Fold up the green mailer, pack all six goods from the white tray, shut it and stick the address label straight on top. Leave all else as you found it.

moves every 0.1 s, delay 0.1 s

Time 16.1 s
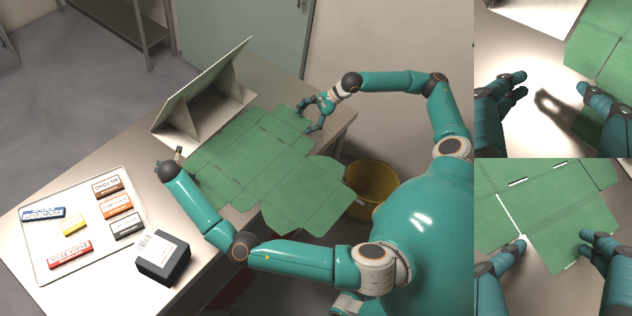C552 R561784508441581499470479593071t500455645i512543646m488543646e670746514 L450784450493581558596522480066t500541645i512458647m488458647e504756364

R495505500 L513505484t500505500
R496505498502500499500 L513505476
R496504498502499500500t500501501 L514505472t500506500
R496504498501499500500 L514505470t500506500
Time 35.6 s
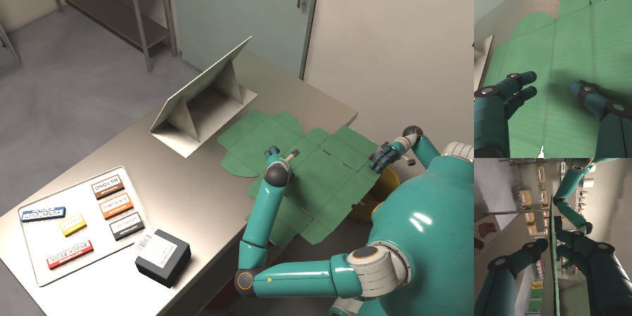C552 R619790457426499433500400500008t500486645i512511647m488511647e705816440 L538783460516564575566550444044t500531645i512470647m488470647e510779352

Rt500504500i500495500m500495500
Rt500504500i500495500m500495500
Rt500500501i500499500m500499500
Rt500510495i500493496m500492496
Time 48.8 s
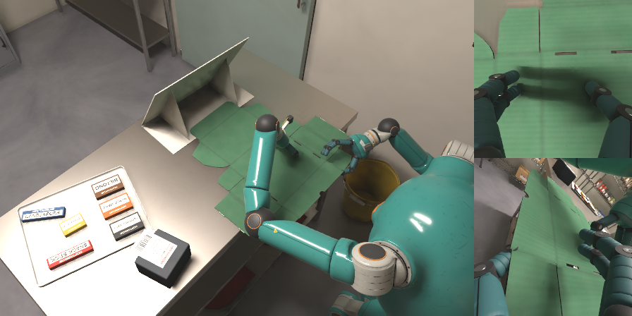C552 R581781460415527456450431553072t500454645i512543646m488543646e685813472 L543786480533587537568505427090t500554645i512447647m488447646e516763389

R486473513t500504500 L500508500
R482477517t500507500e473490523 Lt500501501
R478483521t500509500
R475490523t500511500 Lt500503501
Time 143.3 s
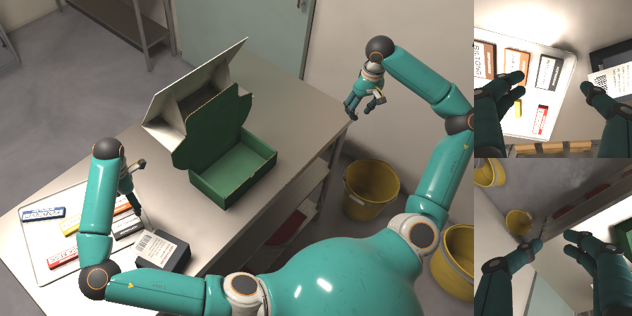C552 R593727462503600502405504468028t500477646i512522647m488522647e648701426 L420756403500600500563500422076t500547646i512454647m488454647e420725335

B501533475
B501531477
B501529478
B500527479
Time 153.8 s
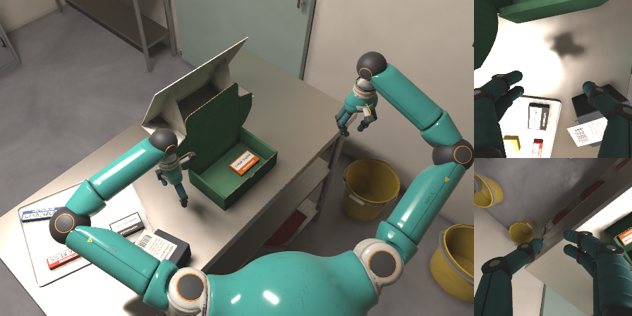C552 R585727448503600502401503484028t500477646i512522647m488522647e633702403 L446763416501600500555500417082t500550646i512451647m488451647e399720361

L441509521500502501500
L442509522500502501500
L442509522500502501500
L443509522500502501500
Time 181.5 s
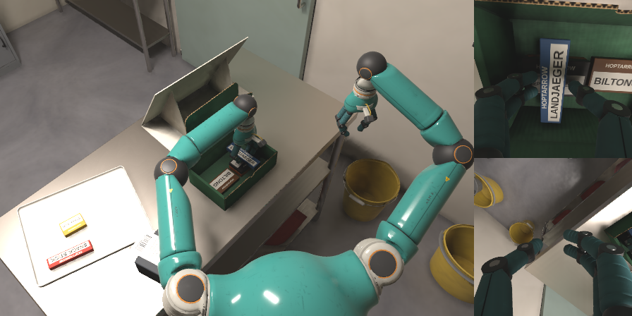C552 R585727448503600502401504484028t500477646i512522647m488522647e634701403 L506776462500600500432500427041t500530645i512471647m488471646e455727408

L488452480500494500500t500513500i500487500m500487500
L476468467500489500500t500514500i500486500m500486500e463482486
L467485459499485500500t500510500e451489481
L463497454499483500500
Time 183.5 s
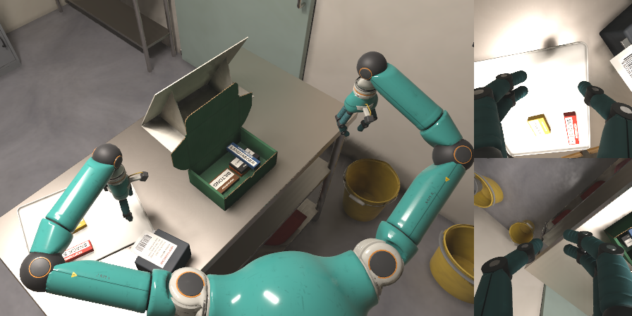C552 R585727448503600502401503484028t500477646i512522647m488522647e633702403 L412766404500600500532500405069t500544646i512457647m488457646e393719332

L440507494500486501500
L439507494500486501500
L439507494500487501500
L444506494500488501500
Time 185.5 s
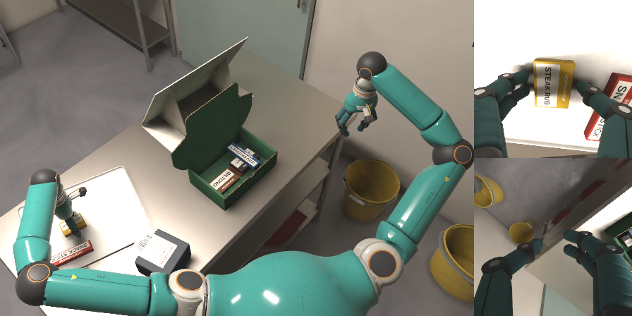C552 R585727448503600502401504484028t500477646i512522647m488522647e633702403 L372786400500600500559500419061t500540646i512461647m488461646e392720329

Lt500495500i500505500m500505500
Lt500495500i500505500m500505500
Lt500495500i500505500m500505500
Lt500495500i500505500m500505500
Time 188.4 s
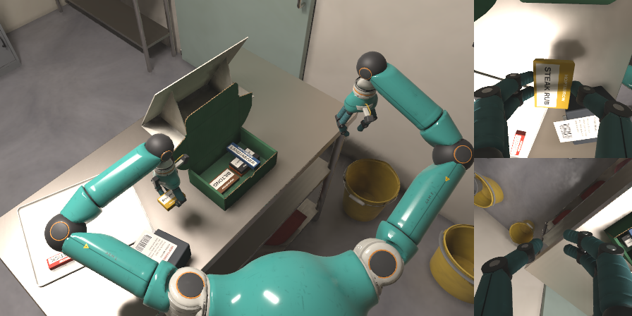C552 R585727448503600502401504484028t500477646i512522647m488522647e633701403 L457761411499600500572500431045t500531645i512469647m488469646e403721369

L549498538e539500552
L543500545e541502547
L539501548e542501540
L536506547e543501535
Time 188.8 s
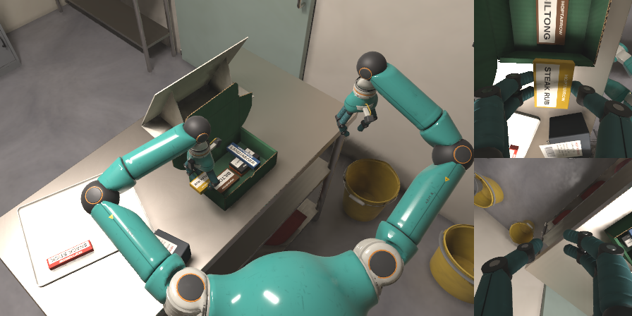C552 R585727448503600502401504484028t500477646i512522647m488522647e633702403 L478760428500600499573500432045t500531645i512469647m488469646e421722390

L527519537e530509524
L516533523
L506543511
L500541504
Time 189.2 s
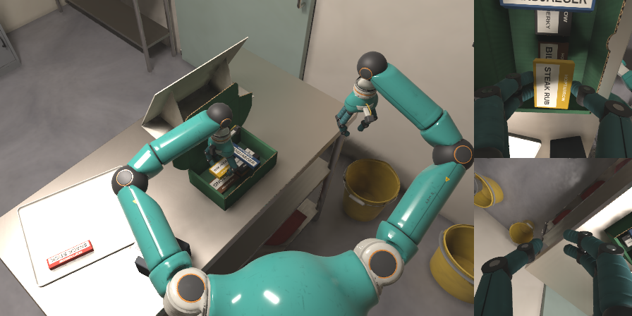C552 R585727448503600502401504484028t500477646i512522647m488522647e633702403 L488770442500600499573500431045t500531645i512469647m488469646e430728398

L499526500
hold
L500500500
L500500500500499500500
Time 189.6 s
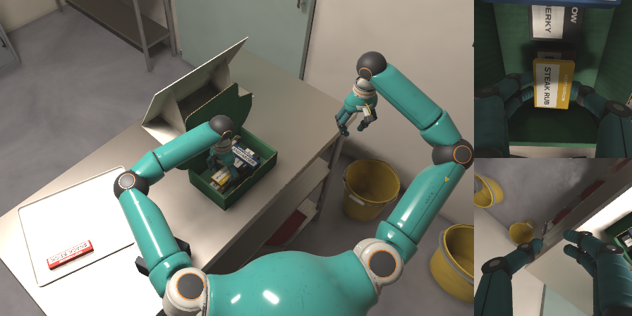C552 R585727448503600502401504484028t500477646i512522647m488522647e633702403 L488779442500600500573500431045t500531645i512469647m488469646e429731398

hold
hold
L500505500
L500510500t500489498i500510498m500509498
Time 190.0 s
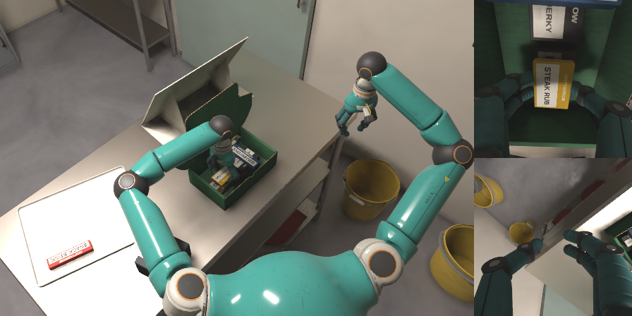C552 R585727448503600502401504484028t500477646i512522647m488522647e633702403 L488779442500600500573500432045t500531645i512469647m488469646e429732398

L500508500t500496499i500503499m500503499
Lt500501500i500499500m500499500
Lt500502500i500498500m500498500
Lt500503500i500497500m500497500
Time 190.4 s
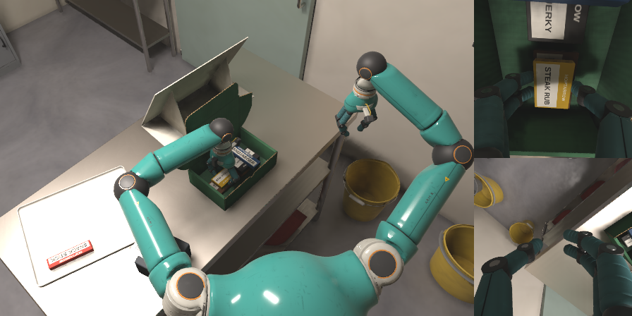C552 R585727448503600502401504484028t500477646i512522647m488522647e633702403 L488782442500600500573500432047t500532645i512468647m488468646e429733398

Lt500504500i500496500m500496500
hold
Lm500498500
Lt500502500
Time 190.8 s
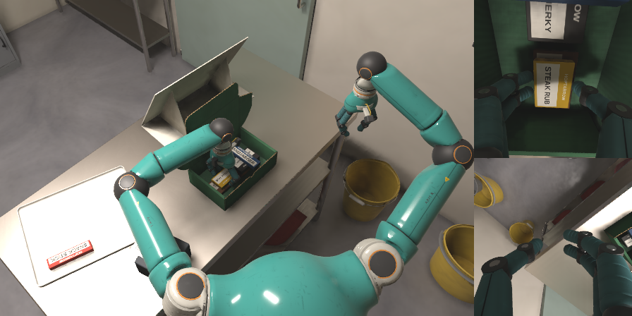C552 R585727448503600502401504484028t500477646i512522647m488522647e633702403 L488782442500600500573500432056t500537645i512464647m488464646e429733398

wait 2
L499476498
L498451495t500499500i500501500e502473497
L495443488500501500500t500496500i500503500m500503500
L488453479500502500500t500499500i500501500m500500501e488471485
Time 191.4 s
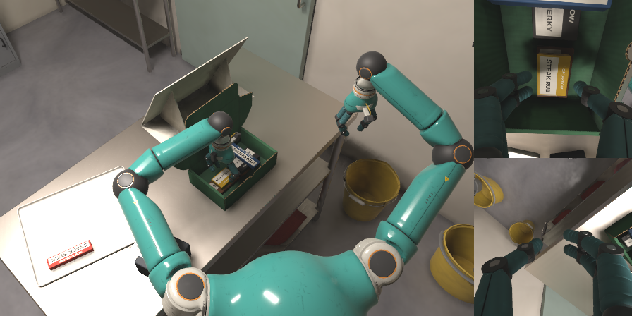C552 R585726448503600502401504484028t500477646i512522647m488522647e633701403 L488768441500600500573500432056t500537645i512464647m488464646e428724397

L476472468500503500500m500501500e474477475
L468489459500504500500e463489467
L463499455499504500500e459496461
L462502455499504500500
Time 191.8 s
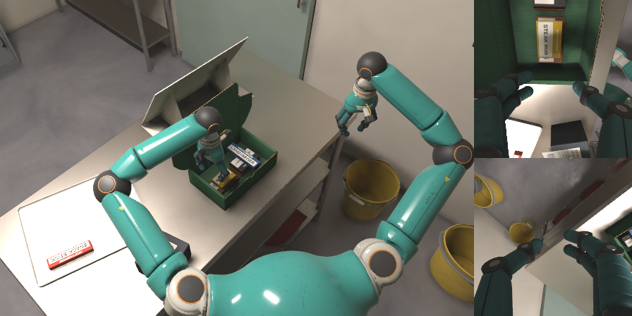C552 R585727448503600502401503484028t500477646i512522647m488522647e633702403 L477758426500600501570501428054t500536645i512465647m488465647e414718383

L459502458499504500500
L454503463499505500500
L449504469499505500500
L447505474500504500500
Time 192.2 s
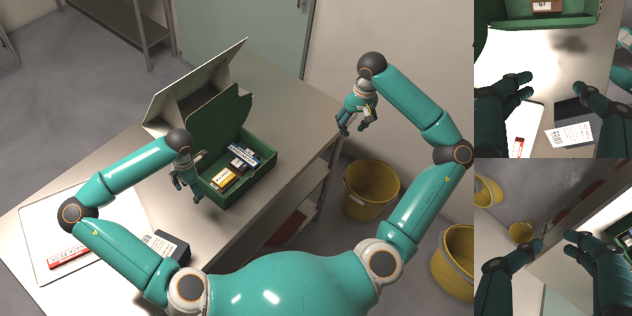C552 R585727448503600502401503484028t500477646i512522647m488522647e634701403 L458759408500600500565500424054t500536645i512465647m488465646e399719360

L446505477500504501500
L445504479499504501500
L444504480499504501500
L443505480500504501500
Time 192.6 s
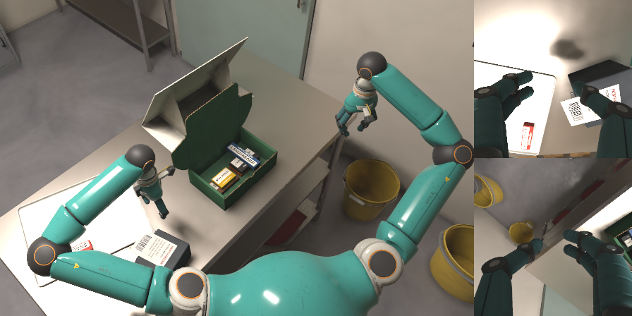C552 R585727448503600502401503484028t500477646i512522647m488522647e634701403 L434761398500600500560500420054t500536645i512465647m488465646e393718335

L443505479500504501500
L444504479500504501500
L445504480500504501500e506496463
L444504480500504501500
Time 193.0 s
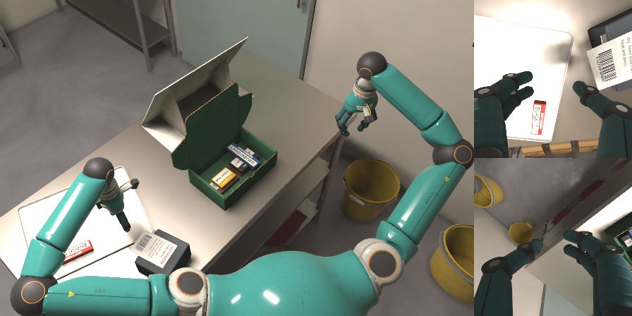C552 R585727448503600502401503484028t500477646i512522647m488522647e634701403 L410763389500600500555500417054t500536645i512465647m488465646e395715315

L444505479500504501500
L445507478500504501500
L450513478500504501500
L456519478499503501500
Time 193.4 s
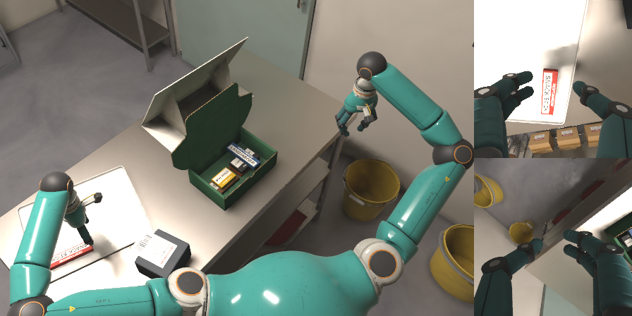C552 R585727448503600502401503484028t500477646i512522647m488522647e634701403 L387766380501600500551500414054t500536645i512465647m488465646e398713306

L474514486
L491505495
hold
L501500500
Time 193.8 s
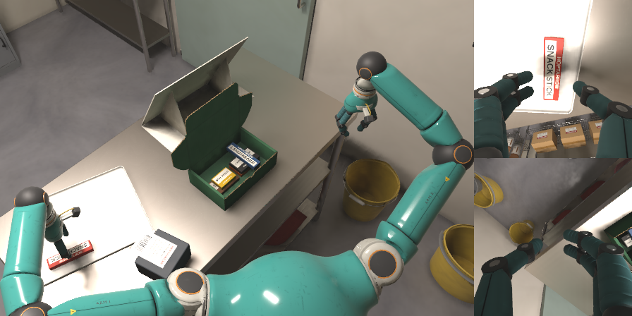C552 R585727448503600502401503484028t500477646i512522647m488522647e634701403 L377770375500600500549500413054t500536645i512465647m488465646e399713304

Le499504499
hold
L500510501
L499527500
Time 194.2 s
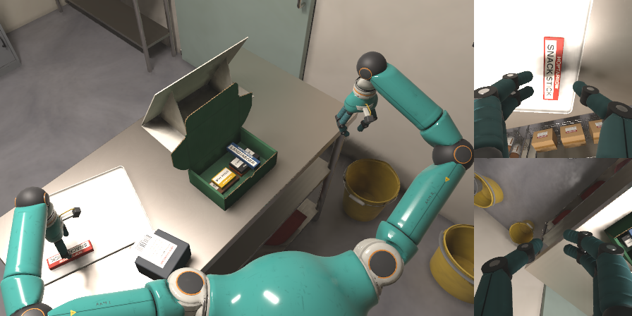C552 R585727448503600502401504484028t500477646i512522647m488522647e633701403 L377771375500600500549500413054t500536645i512465647m488465646e398714304

L499535499
L499532499
L500522500
L500509500
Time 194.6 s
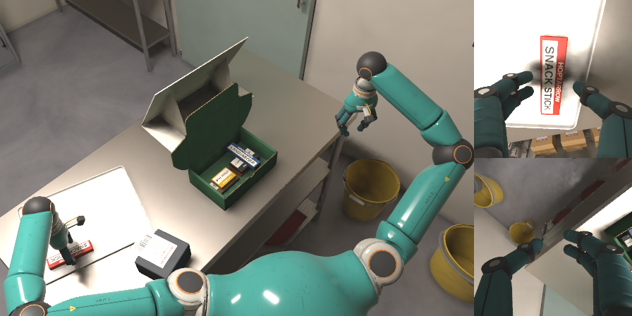C552 R585727448503600502401504484028t500477646i512522647m488522647e633702403 L377784375500600499549499413054t500536645i512465647m488465646e398714305

hold
hold
Lt500495500i500505500m500505500
L500500500
Li500505500m500505500
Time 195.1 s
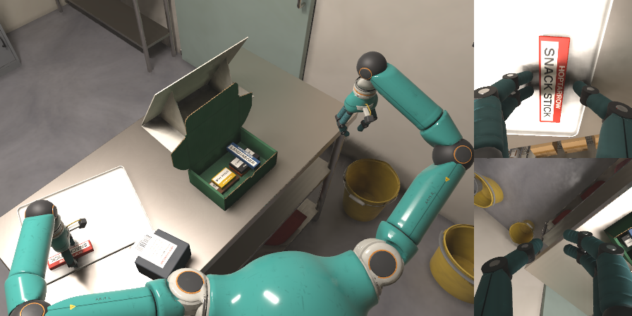C552 R585727448503600502401504484028t500477646i512522647m488522647e633701403 L377785375500600500549500413050t500534645i512467647m488467646e398714305

Lt500495500i500506500m500505500
Lt500495500i500506500m500505500
Lt500495500i500506500m500505500
Lt500495500i500506500m500505500
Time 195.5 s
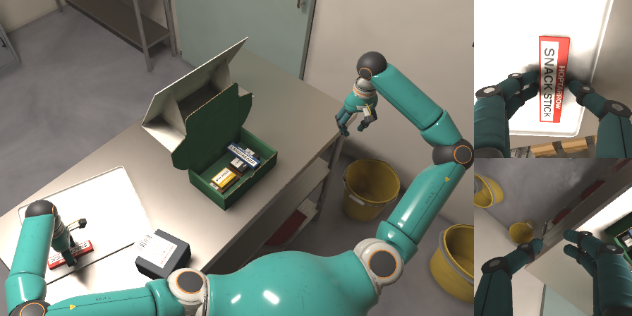C552 R585727448503600502401504484028t500477646i512522647m488522647e633701403 L377785375500600500549500413038t500528645i512473647m488473646e398714305

Lt500495500i500506500m500505500
Lt500495500i500506500m500505500
Lt500501500i500501499m500501500
Lt500495498i500505498m500504499
Lt500489496i500509496m500508497
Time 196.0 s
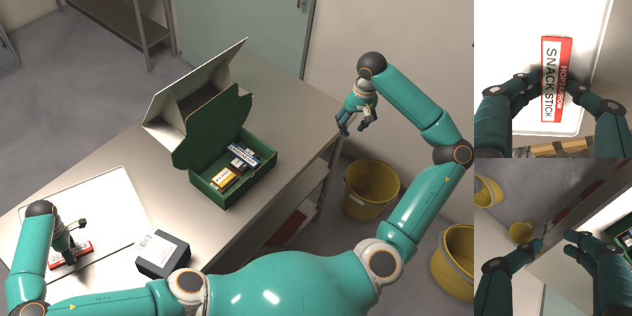C552 R585727448503600502401504484028t500477646i512522647m488522647e633702403 L377785375500600500549500413032t500526646i512477647m488477647e398714305

Lt500483494i500512496m500511496
hold
Lt500485495m500510497
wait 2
L500475500
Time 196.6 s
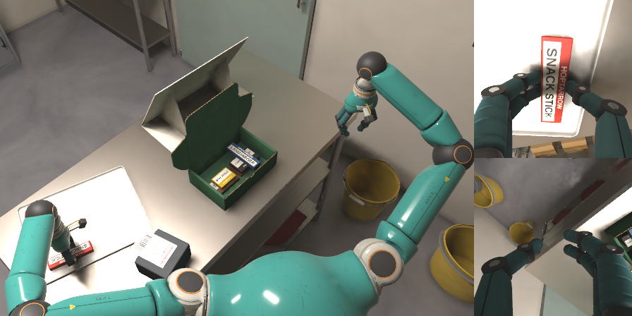C552 R585727448503600502401504484028t500477646i512522647m488522647e633701403 L377785375500600500549500413029t500524645i512478646m488478646e398714305

L502450501500501500500
L512445504500504500500e500501499
L524455509500509500500
L539472516500516500500
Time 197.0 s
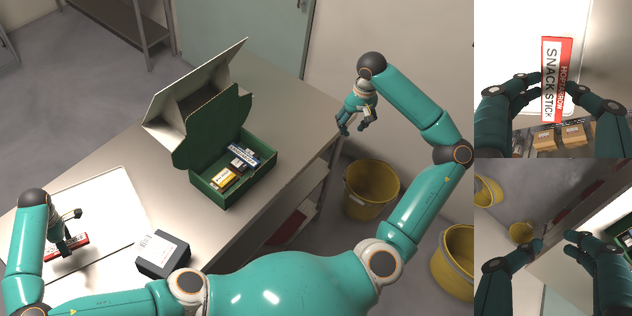C552 R585727448503600502401504484028t500477646i512522647m488522647e633702403 L380767376500600500545500411029t500524645i512478646m488478646e398714304

L550488521499521500500
L555495523499523500500
L556497523500523499500
L556497523500523499500
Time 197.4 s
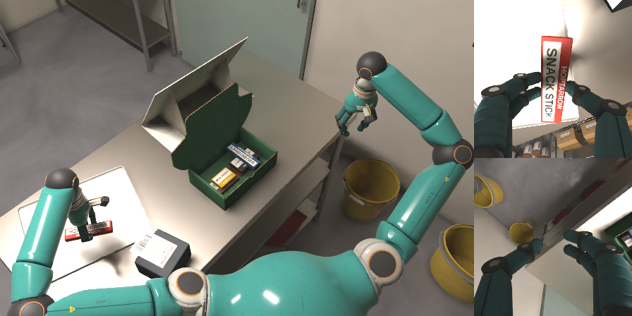C552 R585727448503600502401504484028t500477646i512522647m488522647e633702403 L402761385499600500515500401029t500524645i512478646m488478646e395715314

L556496523500523499500
L557496523500523499500
L556496522500522499500
L556496523500523499500e502505555
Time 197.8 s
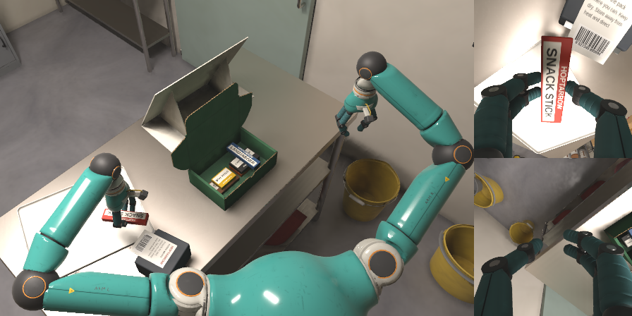C552 R585727448503600502401504484028t500477646i512522647m488522647e633702403 L426760395499600500481500402029t500524645i512478646m488478646e393718333

L556497523500523499500
L556496523500523500500
L554497524500522500500
L553498528500521499500
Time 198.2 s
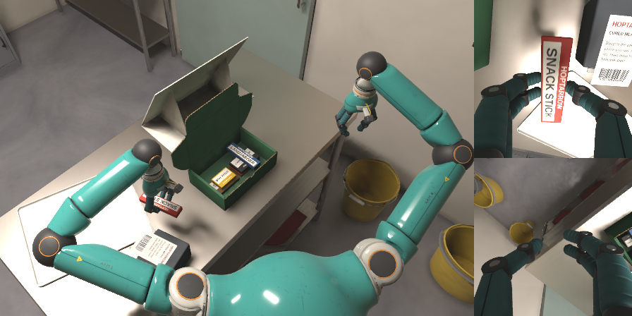C552 R585727448503600502401504484028t500477646i512522647m488522647e633702403 L450758405499600500448499414029t500524645i512478646m488478646e399719360

L550500533500517499500e530501555
L545502538500510500500
L540503543501503500500
L537504546
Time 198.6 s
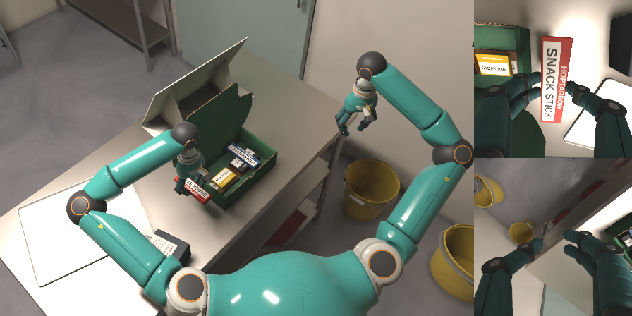C552 R585727448503600502401504484028t500477646i512522647m488522647e633701403 L471758420499600499432499427029t500524645i512478646m488478646e414720383

L535506547
L531514543
L524523535
L513533520
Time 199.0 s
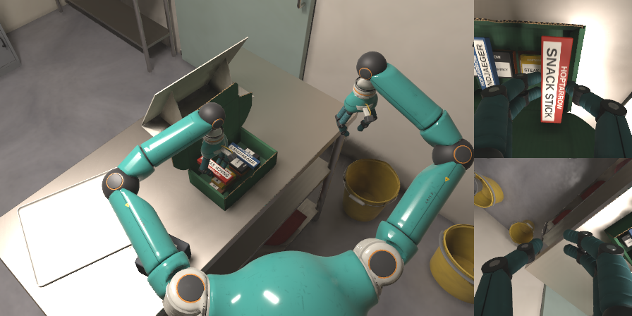C552 R585727448503600502401504484028t500477646i512522647m488522647e633702403 L486763439500600499432499427029t500524645i512478646m488478646e429724397

L503537507e498516502
L499525501
L499508500
hold
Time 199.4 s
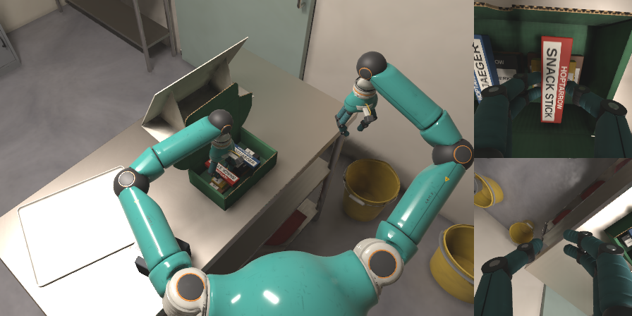C552 R585727448503600502401504484028t500477646i512522647m488522647e633701403 L488774443500600500432500427029t500524645i512478646m488478646e429728398

hold
L499505500
L499510500t500489497i500508498m500508498
L500508500t500496499i500503499m500503499
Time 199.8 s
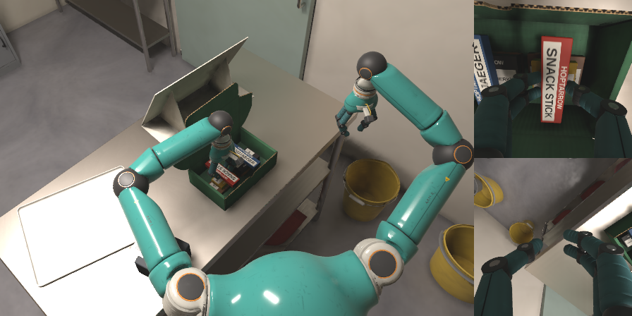C552 R585727448503600502401504484028t500477646i512522647m488522647e633701403 L488776443500600500432500427029t500524645i512478646m488478646e429729398

Lt500501500i500499500m500499500
Lt500502500i500498500m500498500
Lt500503500i500497500m500497500
Lt500504500i500496500m500496500
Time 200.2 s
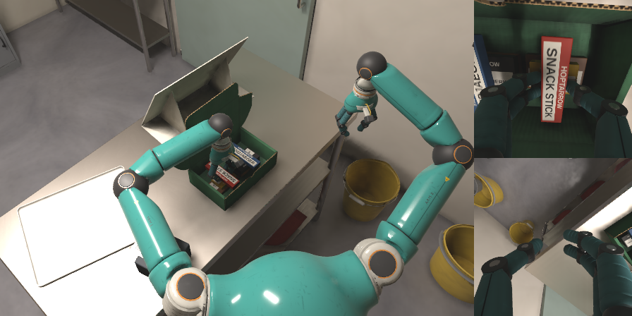C552 R585727448503600502401504484028t500477646i512522647m488522647e633701403 L488777443500600500432500427033t500526645i512476646m488476646e429730398

hold
Lt500502500i500496500m500497500
Lm500498500
Lm500498500
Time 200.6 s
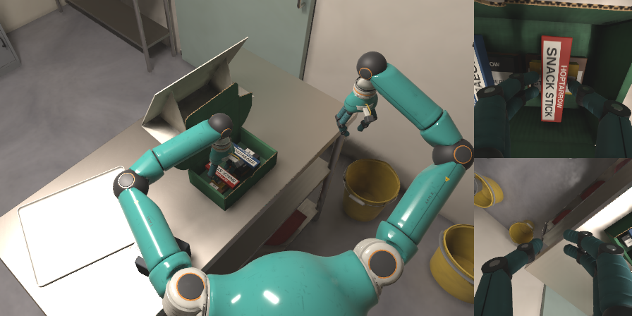C552 R585727448503600502401504484028t500477646i512522647m488522647e633701403 L488777443500600500432500427041t500530645i512471646m488472646e429730398

hold
Lt500501500
hold
L500496499
L502476498
L503454496500501500500t500496500i500504500m500504500
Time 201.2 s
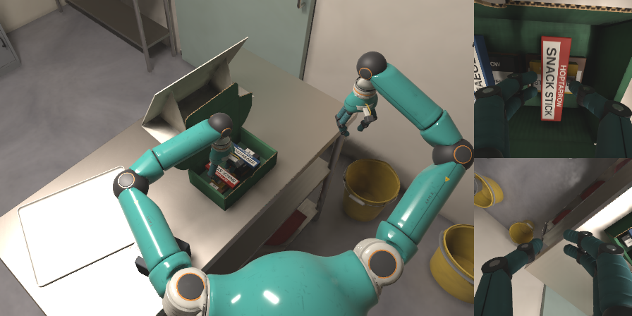C552 R585727448503600502401504484028t500477646i512522647m488522647e633702403 L488773442500600500432500427042t500530645i512471646m488471646e429728398

L497444493500505500500i500505500e501466492
L489446489500509500500t500496500m500504500e496460486
L477451486500516500500t500496500i500505500m500504500e488463479
L468456483500522500500t500499500i500501500m500501500e482465472
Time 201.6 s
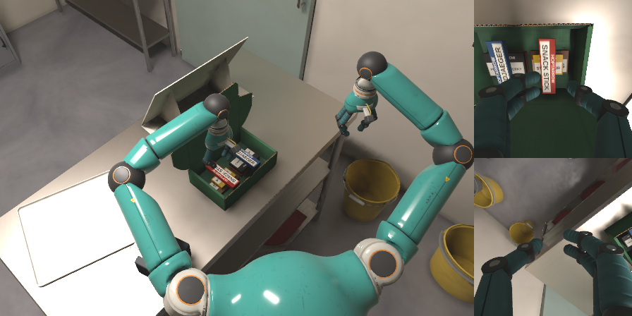C552 R585727448503600502401503484028t500477646i512522647m488522647e633701403 L483750438500600500422500437033t500526645i512476646m488475646e428713392

L463459481500525501500t500494499i500505499m500505499e480468468
L463459481500525501500t500498500i500501500m500501500e482472468
L464460481500525500500t500493498i500506499m500505499e484479471
L466462483500524500500t500499500i500501500m500501500e487484475
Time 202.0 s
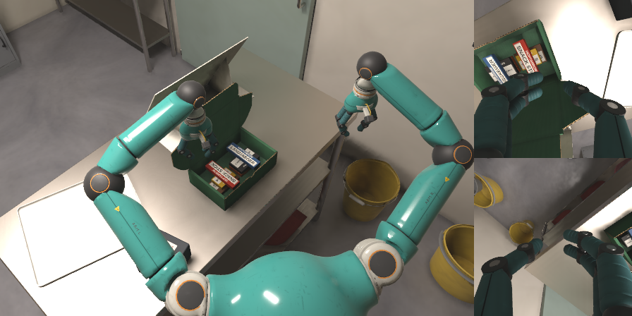C552 R585727448503600502401503484028t500477646i512522647m488522647e633702403 L468732430500600501405501470026t500522645i512479646m488478646e419701379

L478477489500515501500t500495499i500505499m500504499e493491485
Lt500503502i500497501m500499501
L500500500t500503501i500497501
hold
